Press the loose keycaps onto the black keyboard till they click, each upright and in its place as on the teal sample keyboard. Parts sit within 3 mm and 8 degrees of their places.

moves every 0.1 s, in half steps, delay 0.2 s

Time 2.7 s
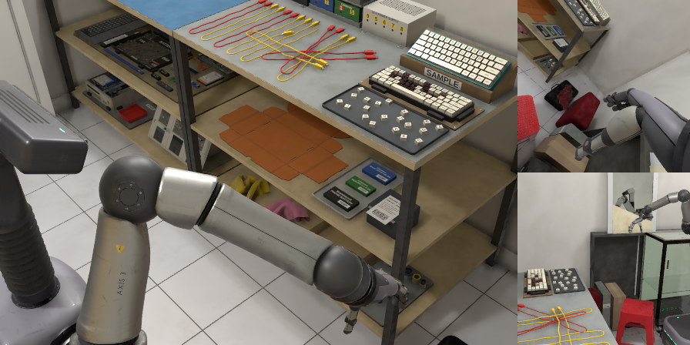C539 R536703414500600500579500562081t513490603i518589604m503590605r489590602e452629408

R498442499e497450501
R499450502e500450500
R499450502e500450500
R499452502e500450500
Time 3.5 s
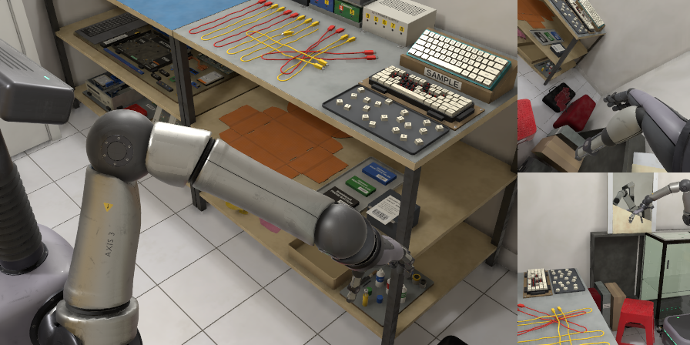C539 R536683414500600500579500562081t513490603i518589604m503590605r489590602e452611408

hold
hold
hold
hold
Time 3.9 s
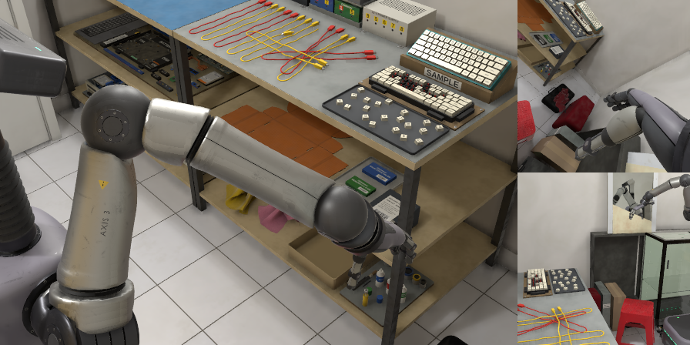C539 R536677414500600500579500562081t513490603i518589604m503590605r489590602e452603408

R498496499
hold
hold
Re502492484
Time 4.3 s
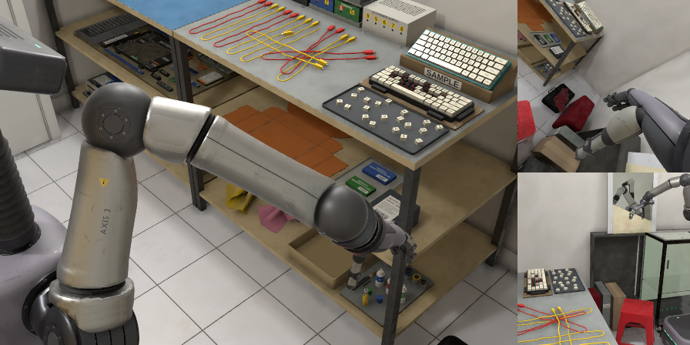C539 R536677414500600500579500562081t513490603i518589604m503590605r489590602e452603408

Re503484467
Re503482463
hold
hold
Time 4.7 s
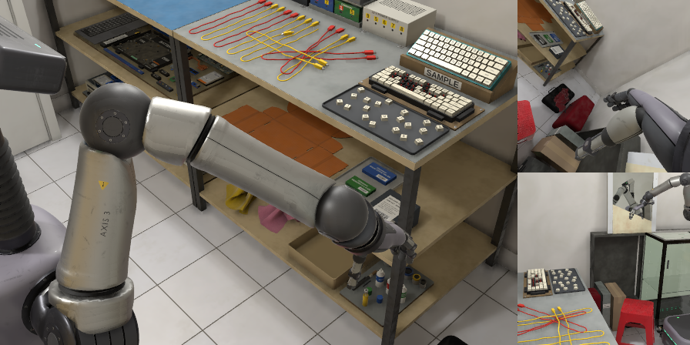C539 R536677414500600500579500562081t513490603i518589604m503590605r489590602e453602406

hold
B500501500
B501506500
B502515500
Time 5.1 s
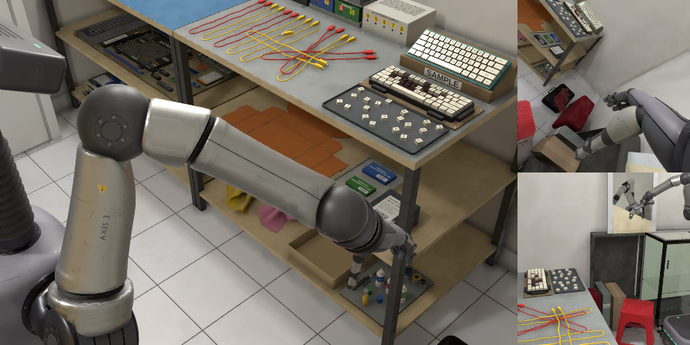C539 R536677414500600500579500562081t513490603i518589604m503590605r489590602e453600403

B503526501
B504537501
B505546501
B506553501
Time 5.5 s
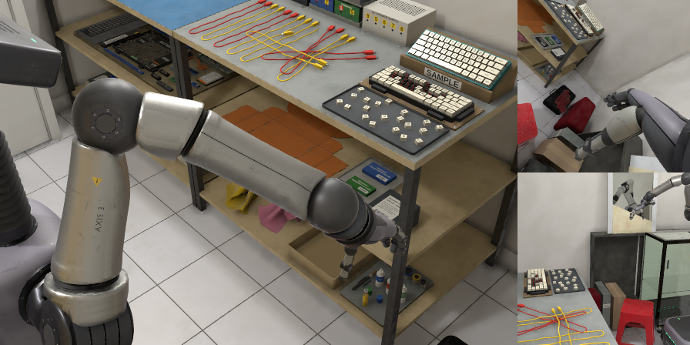C539 R532677420500600500578500562081t513490603i518589604m503590605r489590602e450600408

B507559502
B507563502
B507566502
B508568501
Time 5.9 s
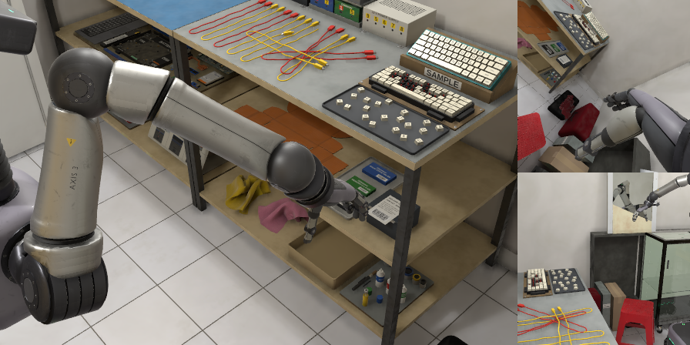C539 R519677441500600500578500562081t513490603i518589604m503590605r489590602e438600427

B508568501
B507566501
B507563502
B507557502
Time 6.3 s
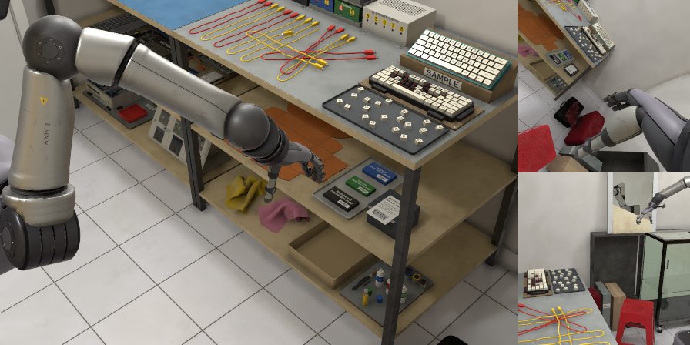C539 R504677466500600500578500563081t513490603i518589604m503590605r489590602e423600452

B506550501
B505542501
B504534501
B502524501
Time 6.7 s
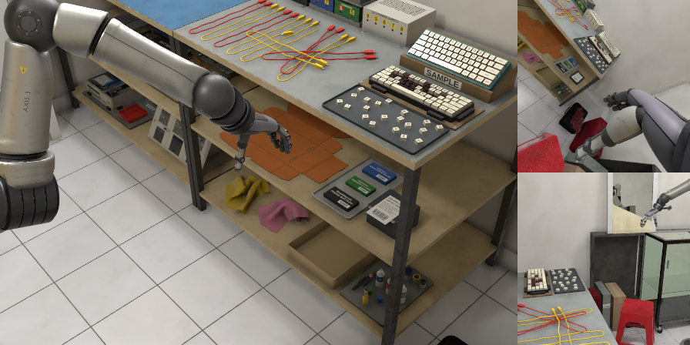C539 R491676487500600500578500563081t513490603i518589604m503590605r489590602e409600473

B501513500
B502504500
B506500500
B512499500
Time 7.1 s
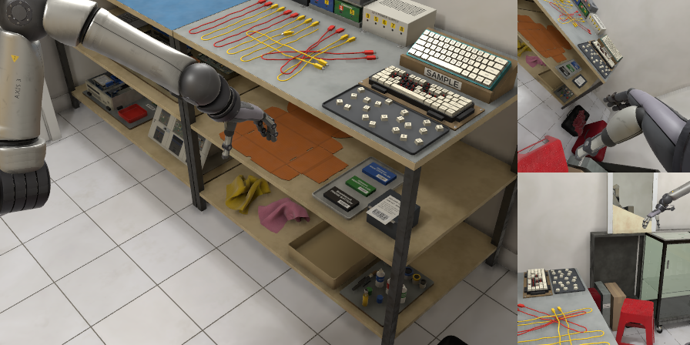C539 R485676495500600500578500563081t513490603i518589604m503590605r489590602e403600482

B520499501
B527500501
B534500501
B540500501
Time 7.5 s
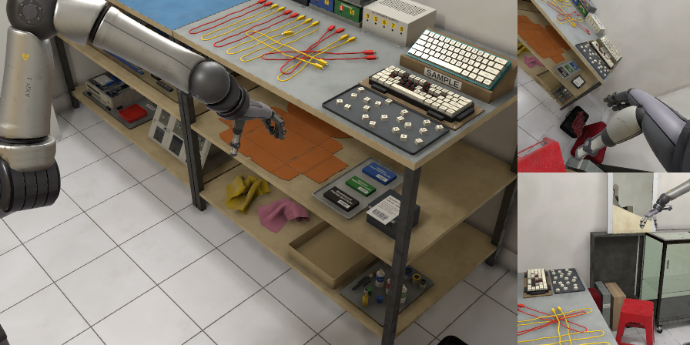C539 R491676498500600500577500563081t513490603i518589604m503590605r489590602e407600485

B546500502
B552500502
B557500502
B561500502
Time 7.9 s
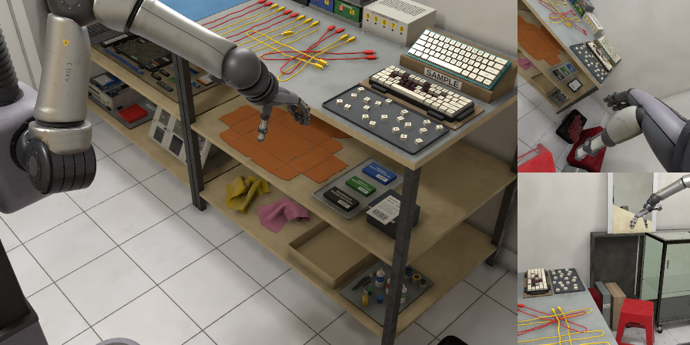C539 R505676510500600500577500564081t513490603i518589604m503590605r489590602e420600496

B564500503
B567499503
B570499502
B572499502
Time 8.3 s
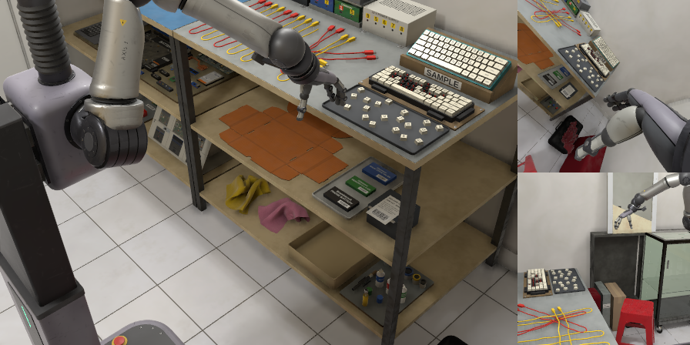C539 R525676528500600500577500564081t513490603i518589604m503590605r489590602e440600512

B573500503
B574500503
B574500503
B572499503
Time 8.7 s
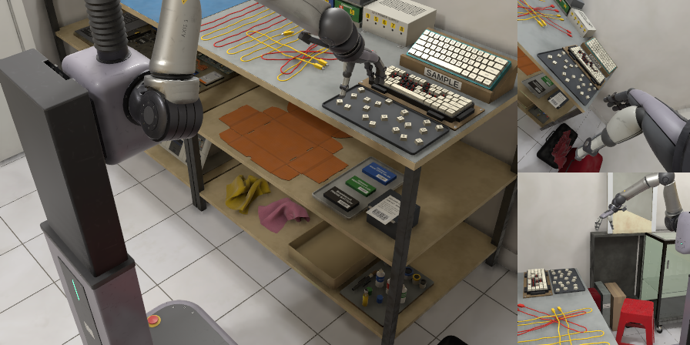C539 R549677549500600500576500565081t513490603i518589604m503590605r489590602e463600532

B570499503
B568500502
B566500502
B562500502
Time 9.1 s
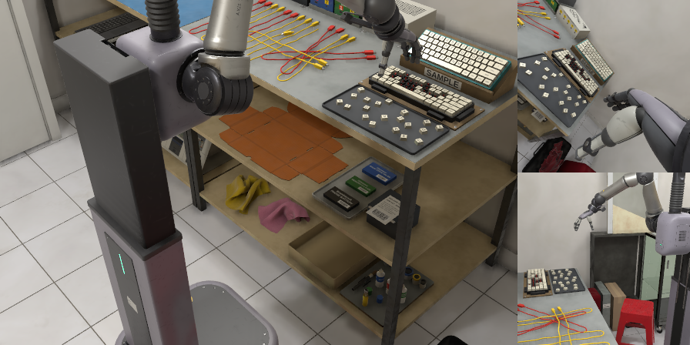C539 R573677570500600500576500565081t513490603i518589604m503590605r489590602e487600553

B557499502
B552500502
B547500502
B541500501
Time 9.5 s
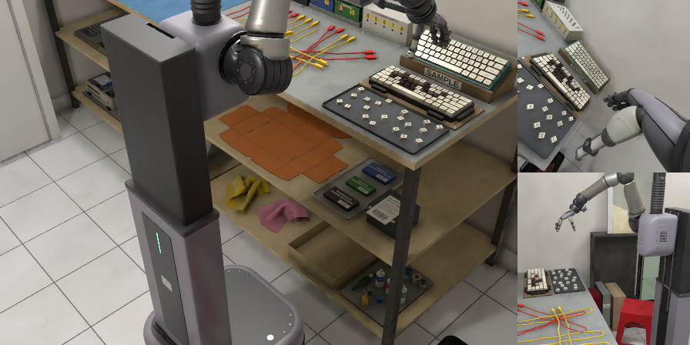C539 R592677588500600500575500566081t513490603i518589604m503590605r489590602e507600570

B535499501
B529500501
B522500501
B514500501
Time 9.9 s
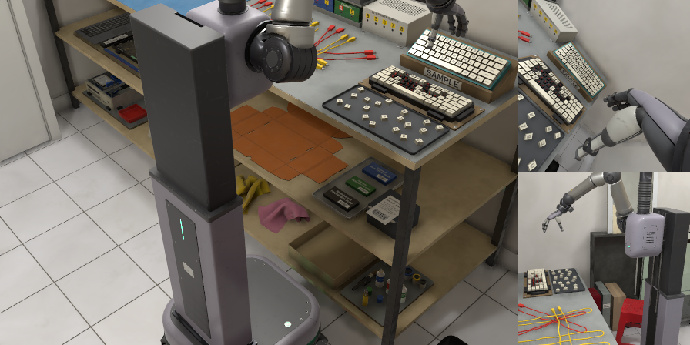C539 R605677599500600500575500566081t513490603i518589604m503590605r489590602e521600582

B507500500
hold
hold
hold
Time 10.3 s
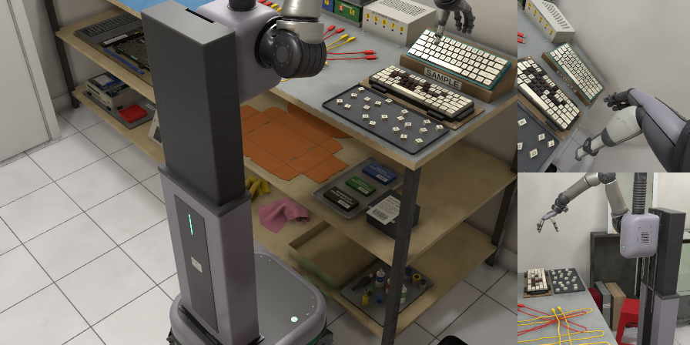C539 R609677603500600500575500566081t513490603i518589604m503590605r489590602e526600587

hold
hold
Rm500499500
Ri498500500m500484499r500491501
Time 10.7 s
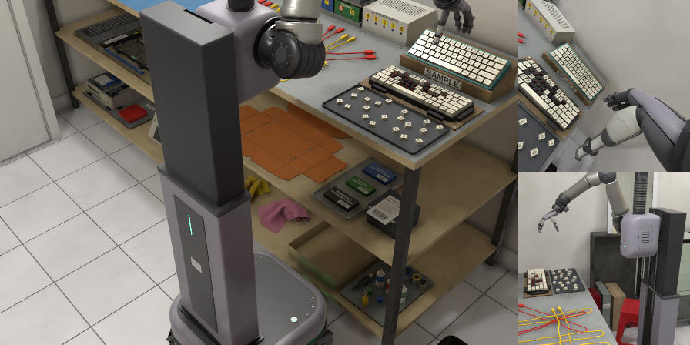C539 R608677602500600500575500566081t513490603i518589604m503590605r489590602e526600587

Ri496500500m500463488r500464495
Ri496500500m501452468r502446473
Ri497500500m502463463r502455456
Rm502483472r502479460
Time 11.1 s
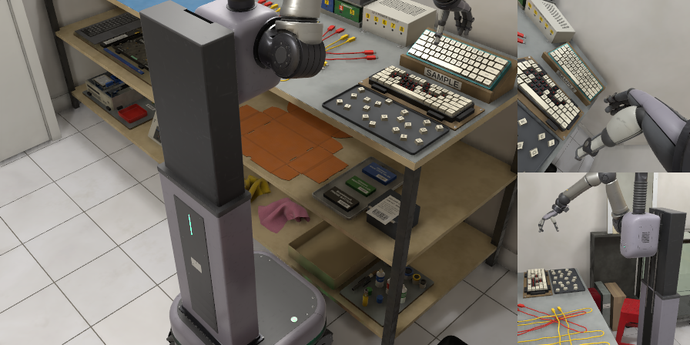C539 R608677602500600500575500566074t513490603i515589604m503563600r489567602e526600587

Rr501496477
Rm500498494
Rm500500496r500500497
R499500502
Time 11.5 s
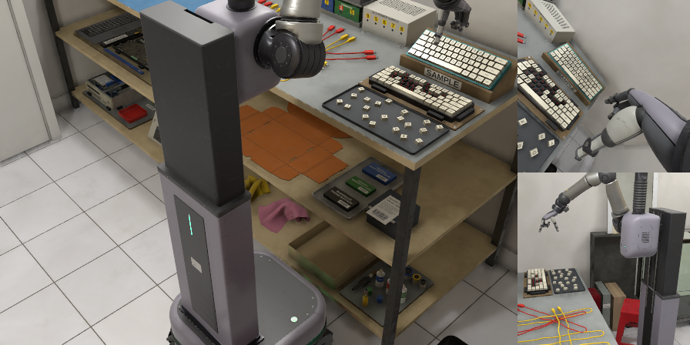C539 R608677602500600500575500566061t513490603i513589604m505537566r492534557e526600587

R502508507499496497500
R508524518498490493500
R514542531495484490500e537502481
R519558543495478485500e551502472
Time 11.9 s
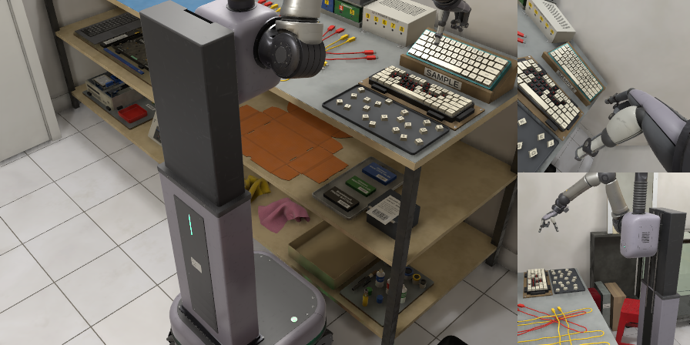C539 R609677603501600500574500567061t513489603i513589604m505537563r491534556e527600587

R520570552492474482500e564506464
R517578559489472479500e575512457
R508580565486472480500e582520449
R498576565483474481500e587528442
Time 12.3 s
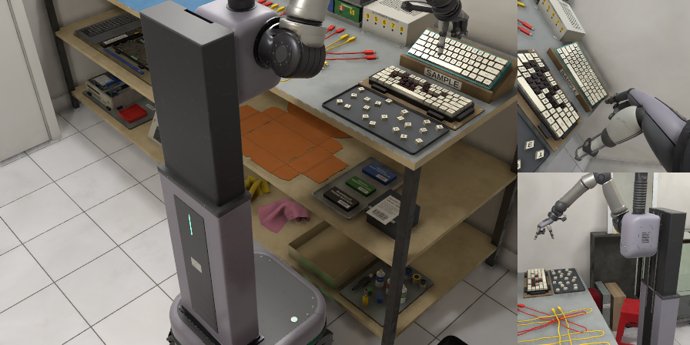C539 R613688610510599497564496577061t513489603i513589604m505537563r491534556e535601583

R486568561479474486500e590536435
R474554554476474491500e587542429
R464540542471474498500e584550426
R457524531471472504500e574556425
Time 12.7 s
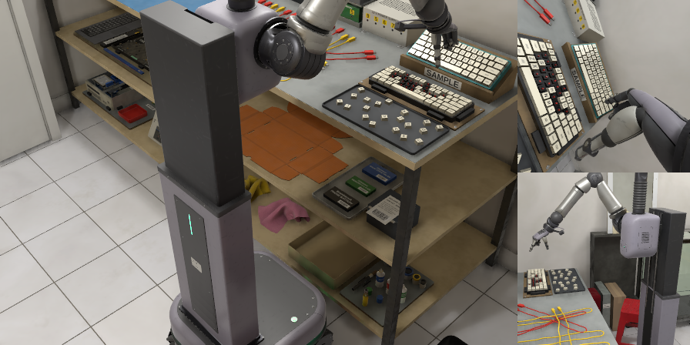C539 R613702621521597488551499586061t513489603i513589604m505537563r491534556e550606574

R452508516471468511500e565558426
R451492506473466516500e556558429
R454482498478464520500e545554433
R458476491482466519500e534550442
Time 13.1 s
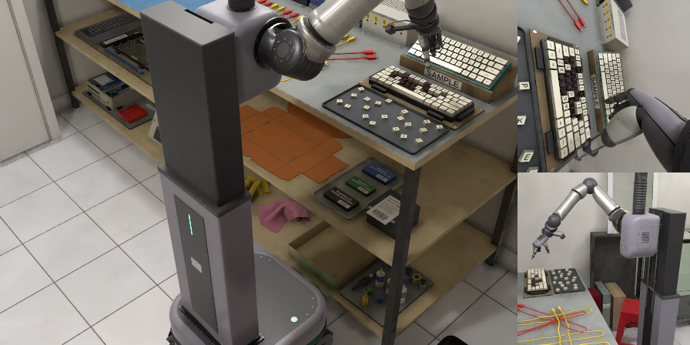C539 R605706626522595475535516592061t513489603i513589604m505537563r491534556e564615561

R464474487487468519500e524544451
R472476488491474514500e518536462
R483482489494482511500e512524472
R489490494496490505500e507514486
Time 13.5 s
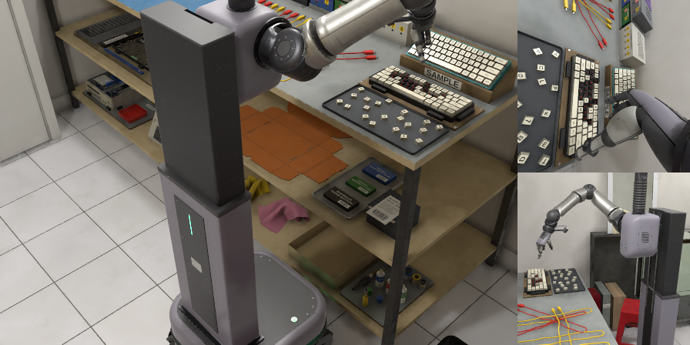C539 R598702624516594469513529595061t513489603i513589604m505537563r491534556e571624551

R494494498e502506494
Re501502498
hold
hold
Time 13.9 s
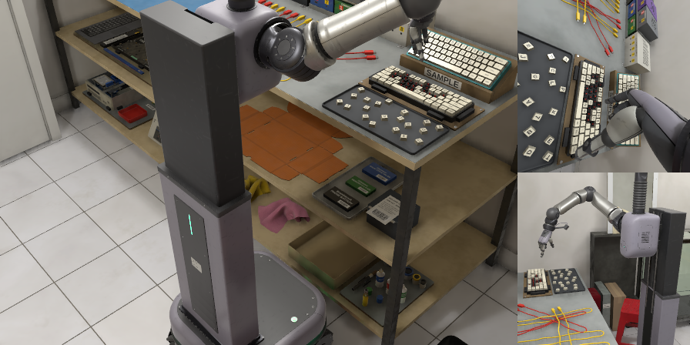C539 R597700623515594468506531595061t513489603i513589604m505537563r491534556e572627547

hold
hold
hold
R495498502
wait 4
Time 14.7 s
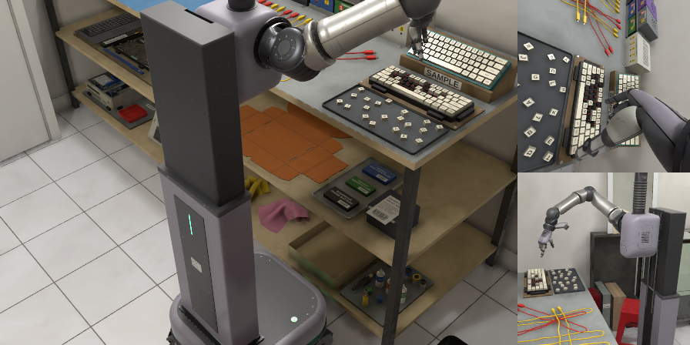C539 R597700623515594468506531595061t513489603i513589604m505537563r491534556e572627547

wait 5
R494510494506514500500t500507501i500493501
R489526483511532498500t500510499i499489497
R483544470518556496500t500512495i500487492
R478556462523572496500t500512488i500487486e479474486
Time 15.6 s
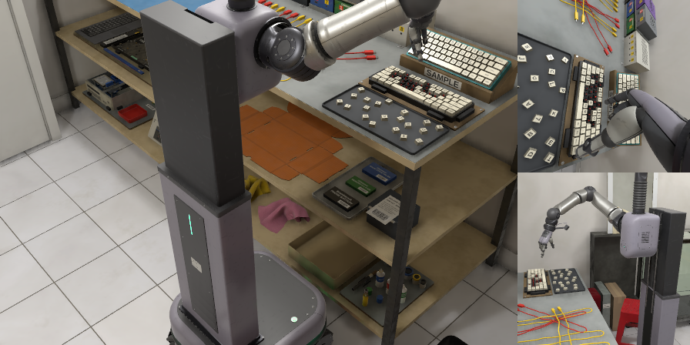C539 R596701623514594469510529595055t513493604i513585605m505537563r491534556e572627547

R473564458527580497500t500511488i500490490e487490483
R471566458529582498500t501511491i501490494e503516474
R470566459529582498500t501511496i501490499e519546466
R472564460529582498500t501510499i501495500
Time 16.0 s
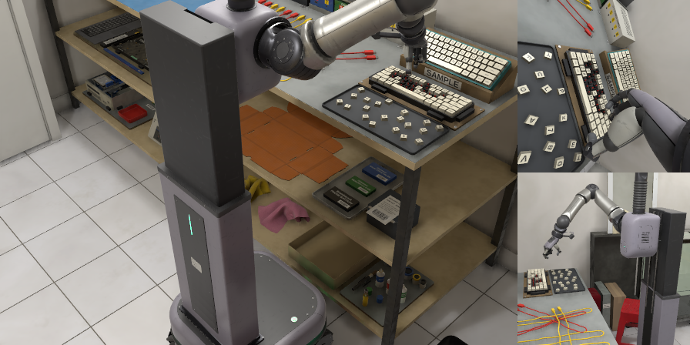C539 R592712616505598478550516585032t513508593i513568592m505537563r491534556e569623544

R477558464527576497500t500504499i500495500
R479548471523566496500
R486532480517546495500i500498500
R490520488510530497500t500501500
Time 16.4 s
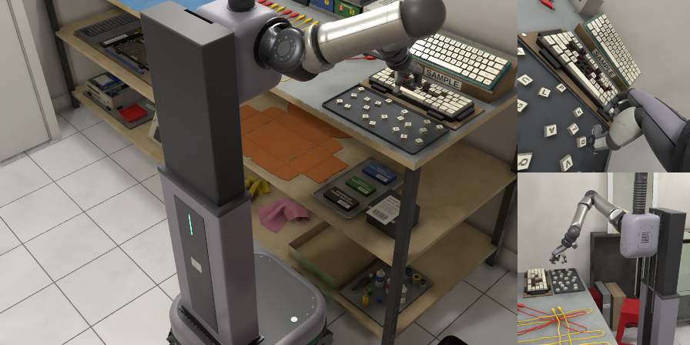C539 R588723609499600494584504554018t514518591i514560592m505537563r491534556e573633538

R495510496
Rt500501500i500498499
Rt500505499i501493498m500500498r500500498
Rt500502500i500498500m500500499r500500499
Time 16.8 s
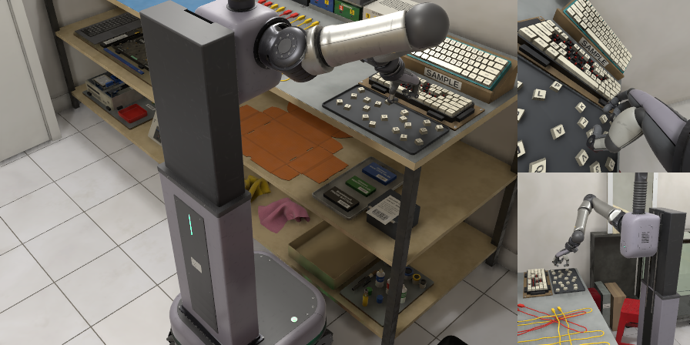C539 R586727607500600500592500538017t514519590i514559592m505537563r491534556e575639537

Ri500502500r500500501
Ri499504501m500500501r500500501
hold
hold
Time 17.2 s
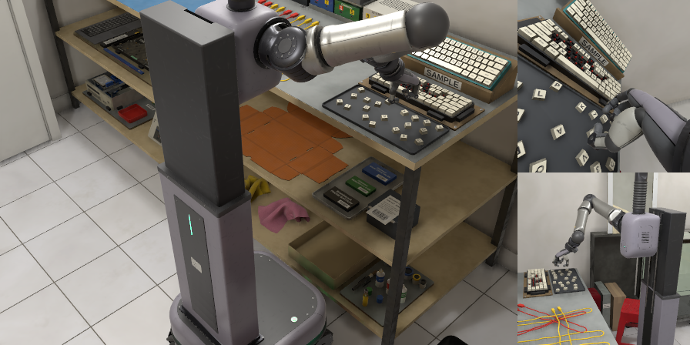C539 R586727607500600500592500538013t514521590i514557591m505537562r491534555e575639538

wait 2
R493498502500522500500
R489500502500548500500
R483500505500580500500
R480500508500602500500
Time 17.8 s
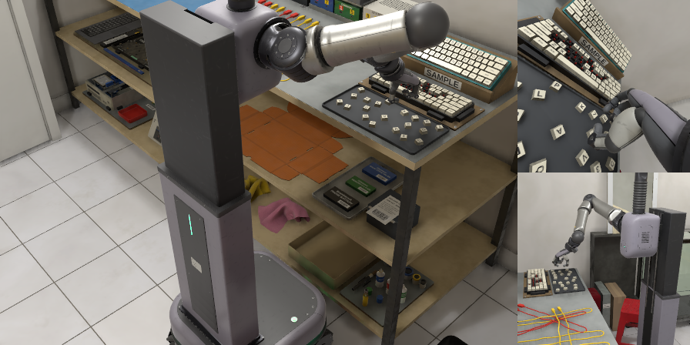C539 R586727607500600500594500535014t514521590i514559592m505537562r491534555e576639538

R476500508500616500500
R474500508500622500500
R474500508498624499500e507522587
R475500506498618499500e505528568
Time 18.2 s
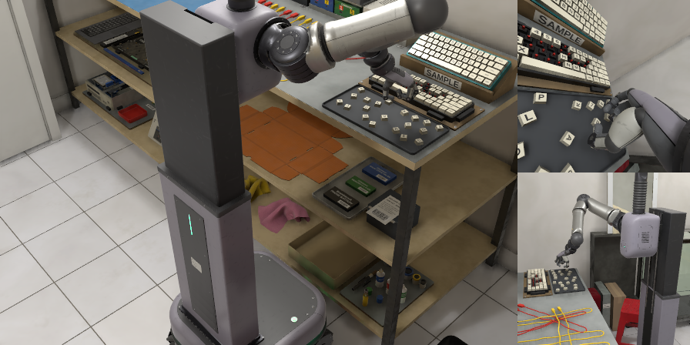C539 R583727608499600500598501480014t514521590i514559592m505537562r491534555e578638555

R476502506497592501500e497512554
R479502505499564502500e460440581
R487500502500548500500e429400602
R493494502501542498500e418400598
